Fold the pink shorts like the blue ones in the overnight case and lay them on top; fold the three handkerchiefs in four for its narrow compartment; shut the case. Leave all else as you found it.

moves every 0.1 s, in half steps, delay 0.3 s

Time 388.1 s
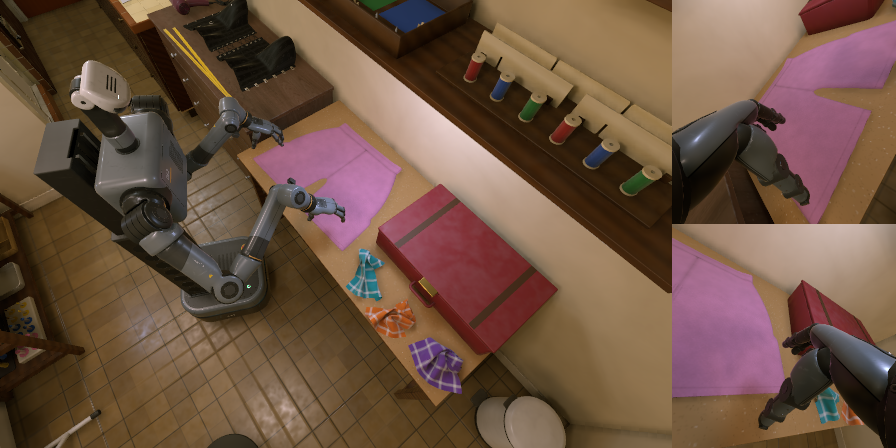C562 R490767402500600500598500521096t517487622i529606624m506607625r482607621e415746327 L427763489500600500402500478096t517513622i529394623m506393625r482393621e339770460

hold
B500500498
B500500491
B500500482
B500500472
R499500496 B500500464
L501500498 B500500456
L501500498 B500500449
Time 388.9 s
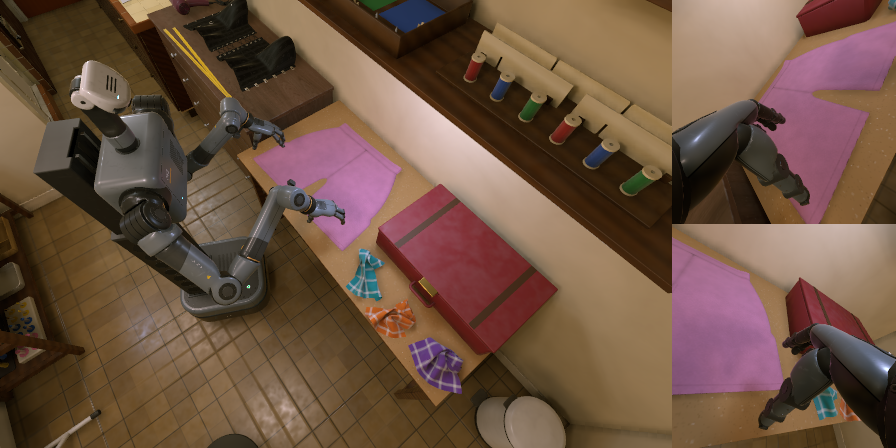C562 R490767399500600499598500519096t517487622i529606624m506607625r482607621e413746326 L429763487500600500402500480096t517513622i529394623m506393625r482393621e340770460

B500500443
R501500498 B500500437
L501498498 B500500432
B500500426
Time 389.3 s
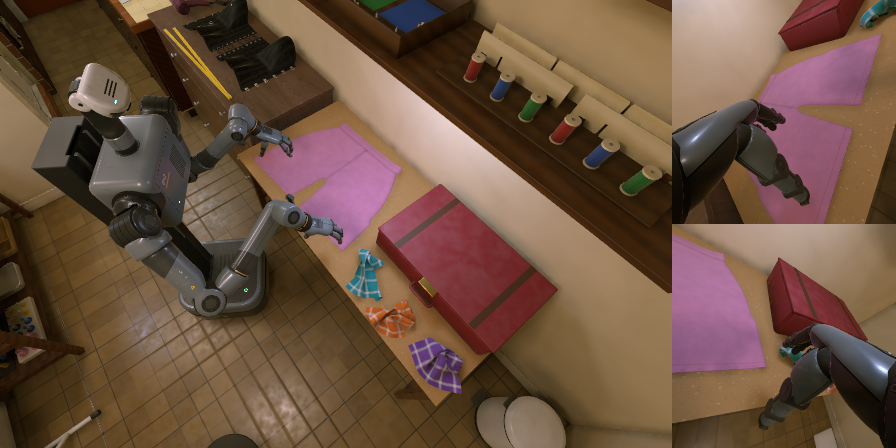C562 R488767379500600500600500506096t517487622i529606624m506607625r482607621e402746316 L439763475500600500400500493096t517513622i529394623m506393625r482393621e347770459

R498500499 B500500423
B500500421
B500500418
B500500418
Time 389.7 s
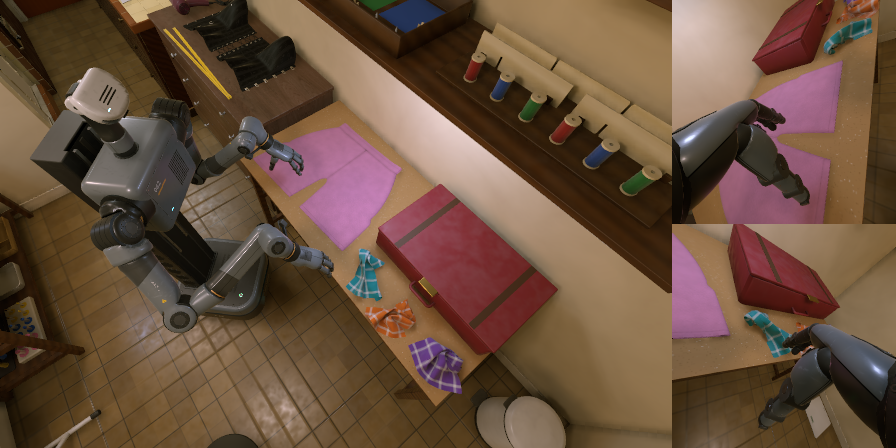C562 R479767349500600500599500486096t517487622i529606623m506607625r482607621e382746305 L451763453500600500401500514096t517513622i529394623m506393625r482393621e358770456

B500500419
B500500420
L500500500 B500500422
B500500424
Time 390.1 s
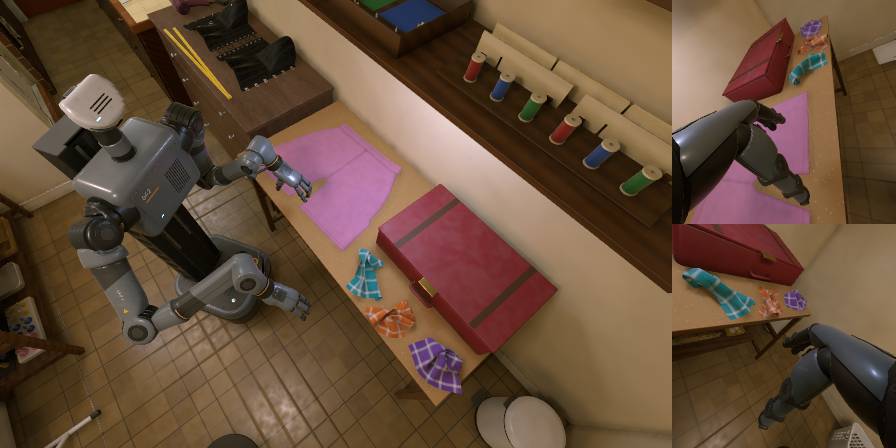C562 R460767316499600500592500462096t517487622i529606624m506607625r482607621e356746298 L458763424500600500407500538096t517513622i529394623m506393625r482393621e369770450

B500500430
B500500434
L499500502 B500500441
B500500448
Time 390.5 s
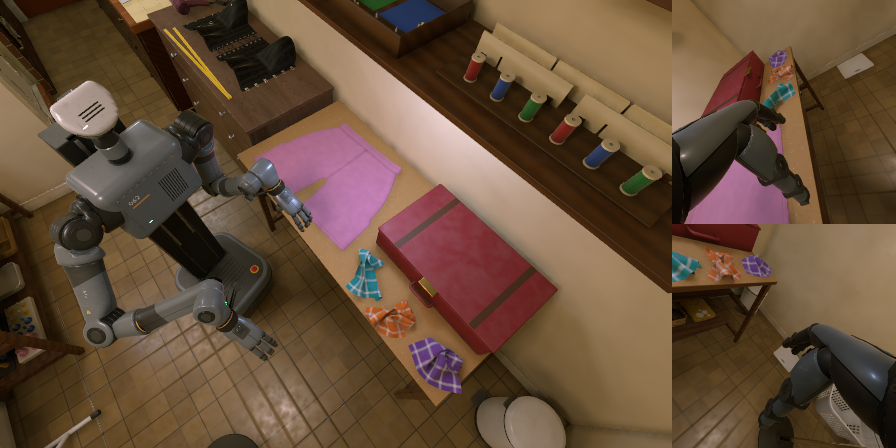C562 R435767290500600500581500441096t517487622i529606624m506607625r482607621e330746297 L459763395500600501419500558096t517513622i529394623m506393625r482393621e378770442

B500500455
R502500501 B500500462
L501500502 B500500471
B500500479
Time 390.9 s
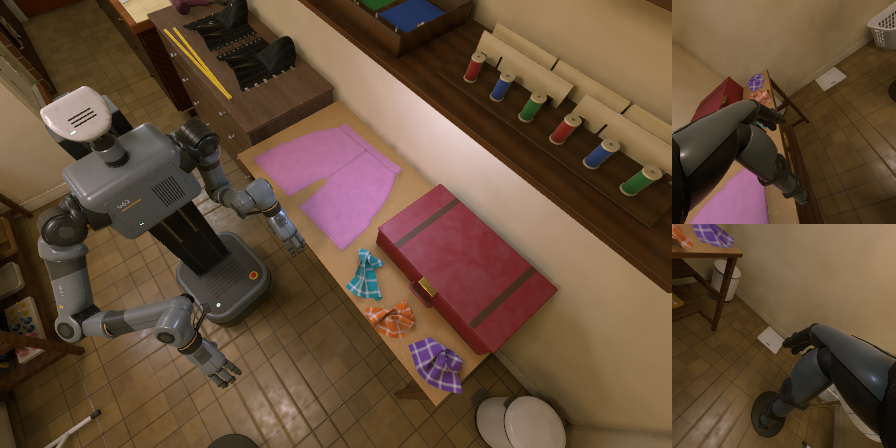C562 R412767274500600500569500427096t517487622i529606624m506607625r482607621e309746301 L455763373500600501431500572096t517513622i529394623m506393625r482393621e384770434

R501498502 B500500488
R503498503 L501500502
hold
hold
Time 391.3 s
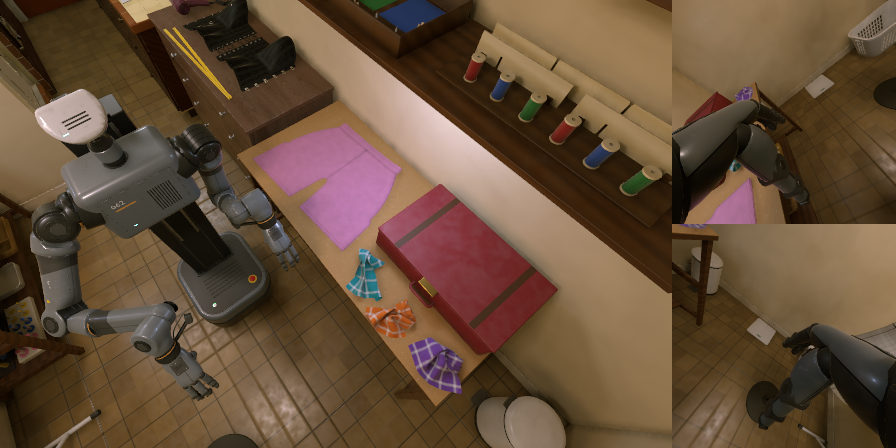C562 R399767268500600500561500421096t517487622i529606623m506607625r482607621e299746304 L451763362500600500438500579096t517513622i529394623m506393625r482393621e386770430

hold
hold
R485482514 L511484484e543502496
R471462529 L524470469e583502493
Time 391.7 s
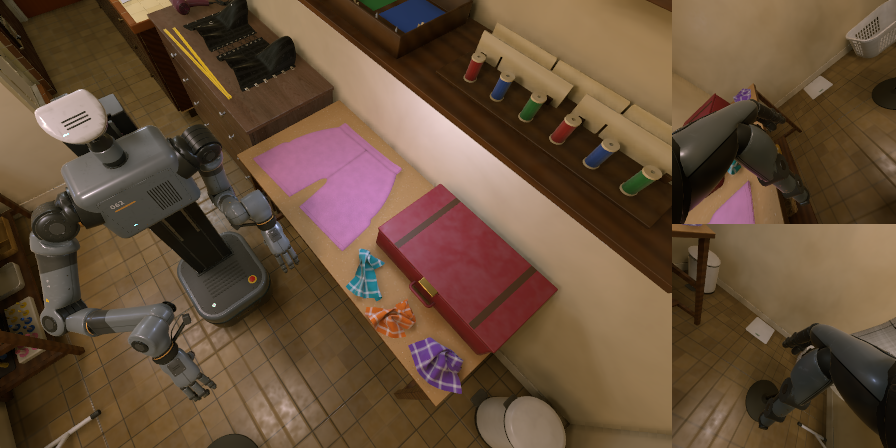C562 R398767268500600500561500420096t517487622i529606623m506607625r482607621e299746304 L451763362500600500439500579096t517513622i529394623m506393625r482393621e387770429

R465456536 L528466467e596496491
R465456536 L528464467e595490490
R463456535 L529464465500500500500e593484490
R463456533 L529464465e578482477
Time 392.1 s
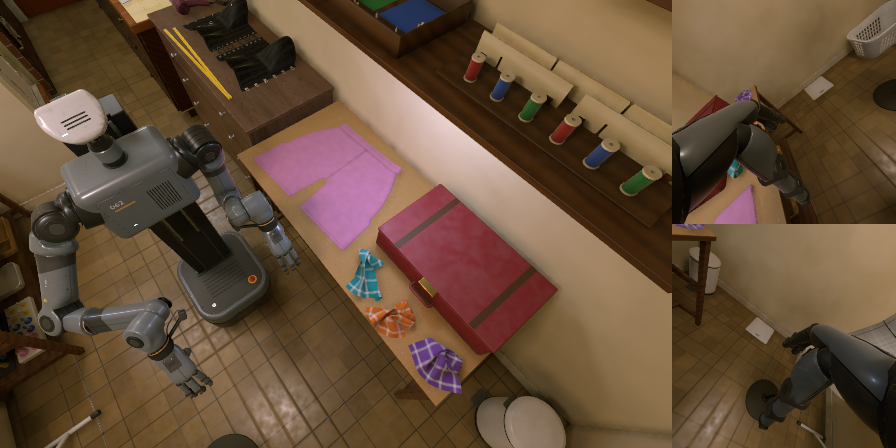C562 R395763271500600500561500420096t517487622i529606623m506607625r482607621e297746304 L453760358500600500439500579096t517513622i529394623m506393625r482393621e396770429

R463458533 L529464465e555482462
R466460532 L527466466
R480474519 L514478479
R492490506
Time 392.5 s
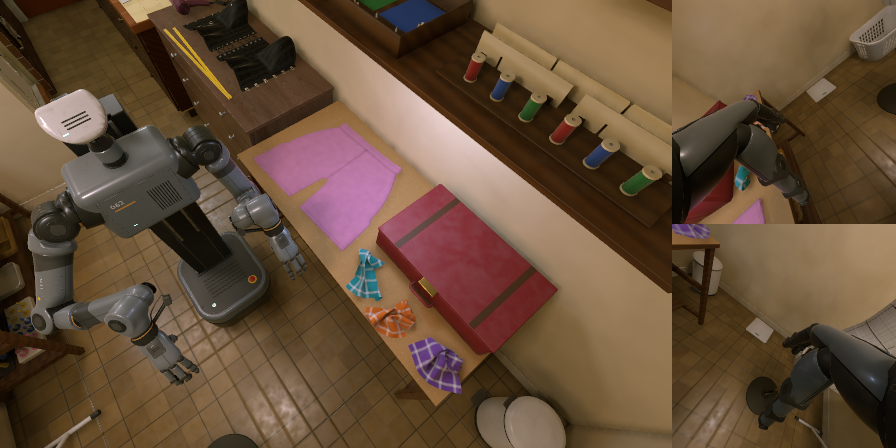C562 R387753278500600500561500421096t517487622i529606623m506607625r482607621e291745305 L460752351500600501439499579096t517513622i529394623m506393625r482393621e415767425

R499498502 L501500502
hold
R502500501
Re520526518
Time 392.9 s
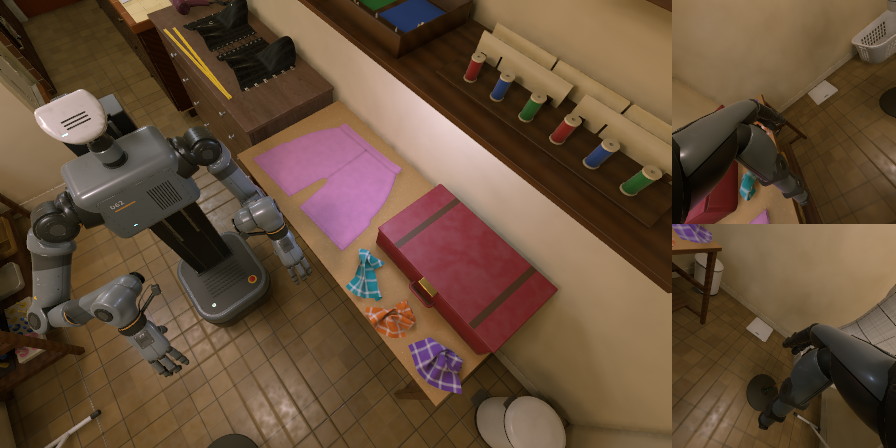C562 R383747283500600500561500420096t517487622i529606623m506607625r482607621e289744305 L463747346500600501439500579096t517513622i529394623m506393625r482393621e421765419

Re539550538
R500500500e547554547 L500500500
Re549548548
R498500499e552544551
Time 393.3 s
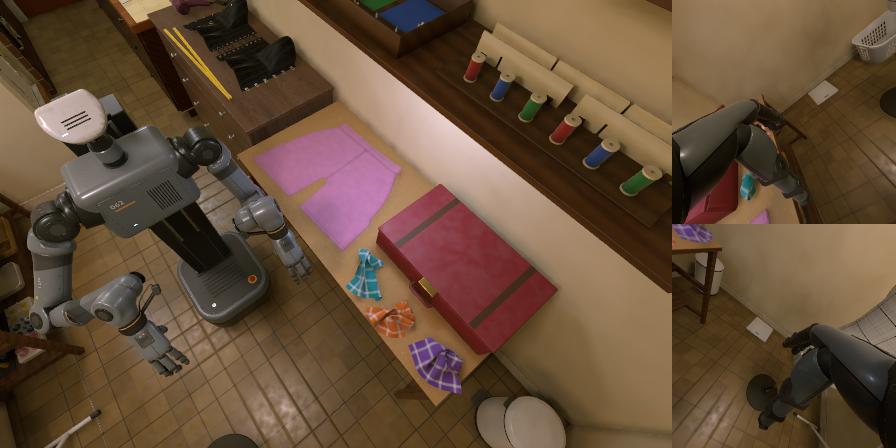C562 R383747283500600500561500421096t517487622i529606623m506607625r482607621e291747307 L463747346500600500439500579096t517513622i529394623m506393625r482393621e421765419

Re553540553
Re553532553
Re555526554
Re557522554 L500500500
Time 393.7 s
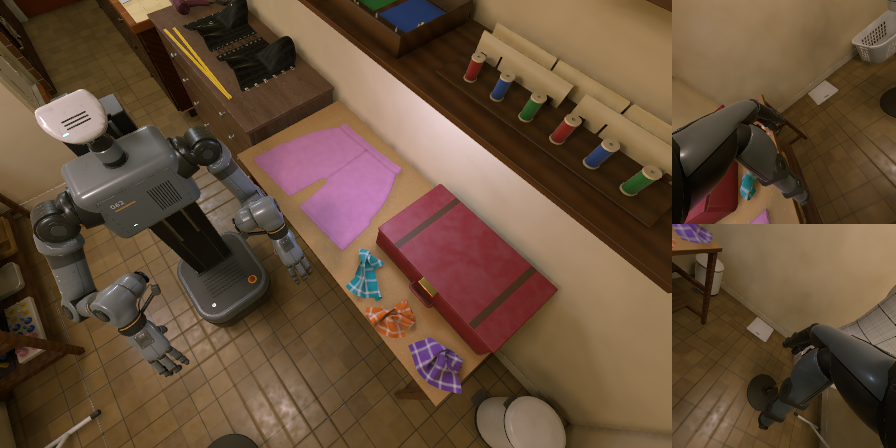C562 R383747283500600500561500421096t517487622i529606623m506607625r482607621e302758318 L463747346500600500439500579096t517513622i529394623m506393625r482393621e421765419

Re547516545
hold
hold
hold
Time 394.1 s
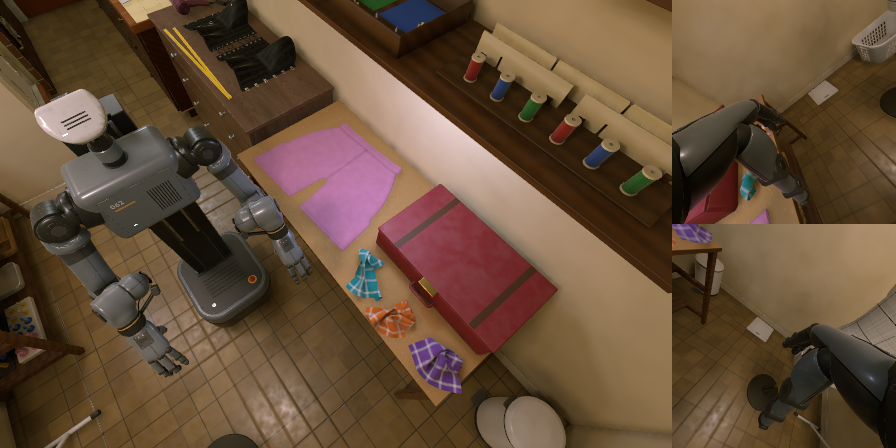C562 R383747283500600500561500421096t517487622i529606623m506607625r482607621e314764330 L463747346500600500439500579096t517513622i529394623m506393625r482393621e421765419

B502500500
R502500501 B506500500
B513500502
B520500504
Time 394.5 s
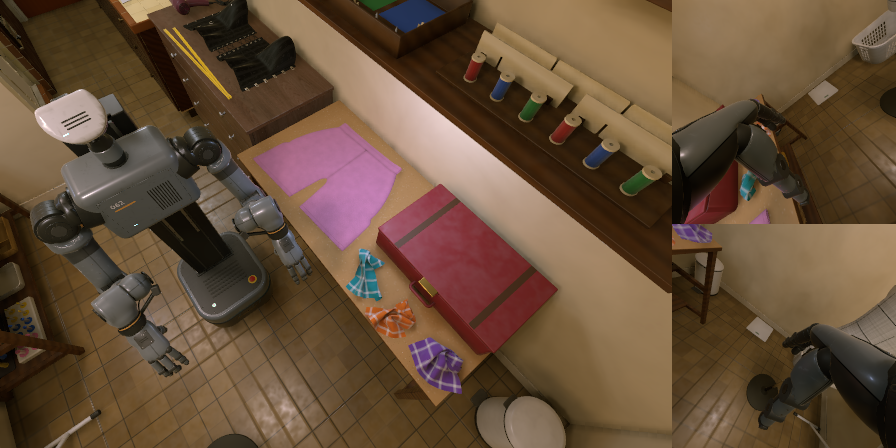C562 R383747283499600500561500421096t517487622i529606623m506607625r482607621e317764332 L463747346500600500439500579096t517513622i529394623m506393625r482393621e421765419

B527500505
B533500506
B539500508
B545500509
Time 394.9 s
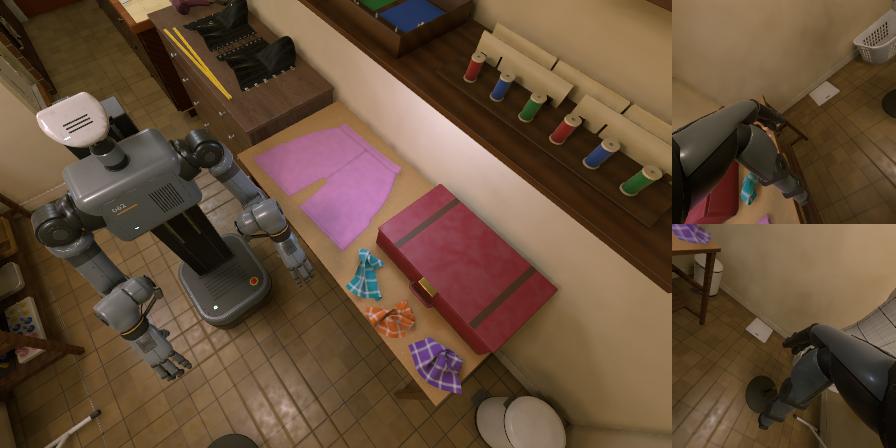C562 R386747279500600500561500421096t517487622i529606623m506607625r482607621e321764328 L467747343500600500439500579096t517513622i529394623m506393625r482393621e424765415

B550501510
B554501510
B559501510
B563500509
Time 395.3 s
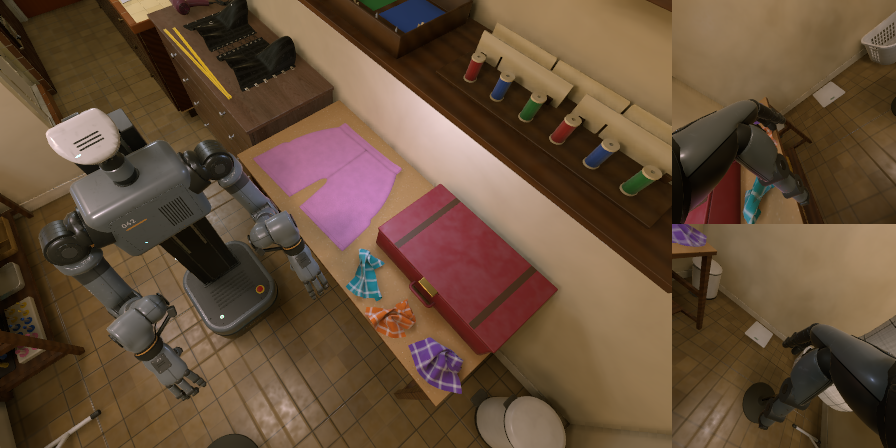C562 R400747267500600500563500422096t517487622i529606623m506607625r482607621e333764314 L478747332500600500437500578096t517513622i529394623m506393625r482393621e434765404

B566501511
B569501513
B571501513
B570501511
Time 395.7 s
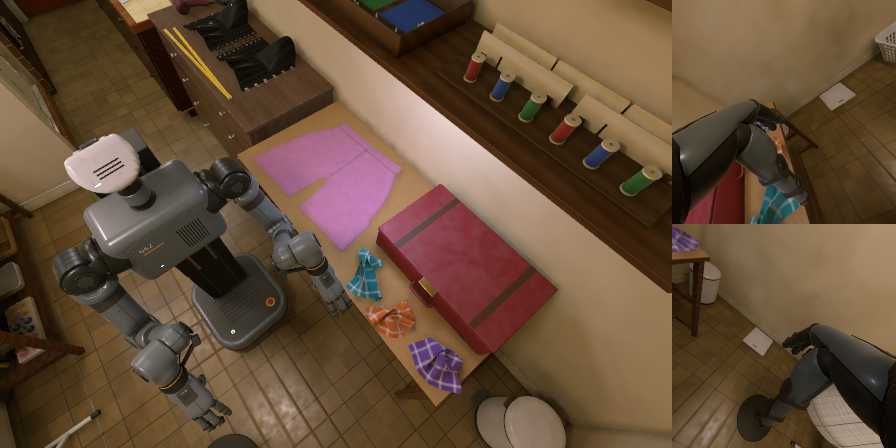C562 R420747249499600500565500424096t517487622i529606623m506607625r482607621e351764294 L497747317500600500435500576096t517513622i529394623m506393625r482393621e450765387

B571501512
B572501512
B570501511
B569501512
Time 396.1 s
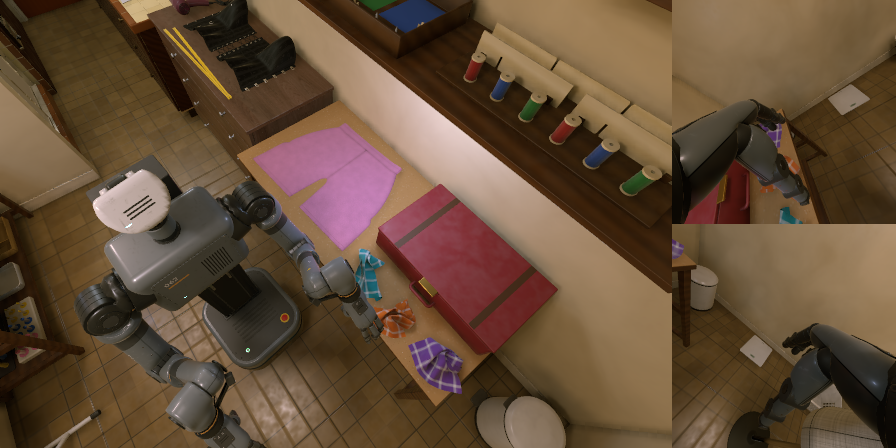C562 R446747228499600500568501427096t517487622i529606623m506607625r482607621e375764271 L520747299500600500432500573096t517513622i529394623m506393625r482393621e470765367

B567501511
B564501511
B560500510
B557500509
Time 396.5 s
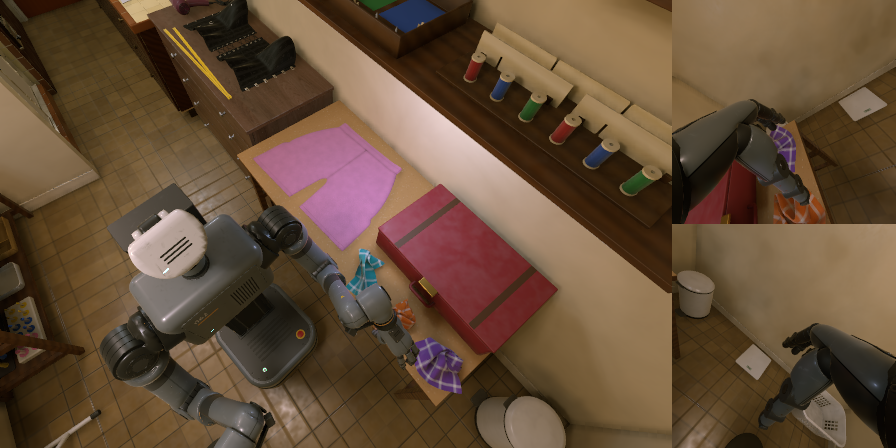C562 R472747208499600500571501429096t517487622i529606623m506607625r482607621e400764248 L543747281500600500429500570096t517513622i529394623m506393625r482393621e491765348

B551500509
B547500510
B541500508
B535500507
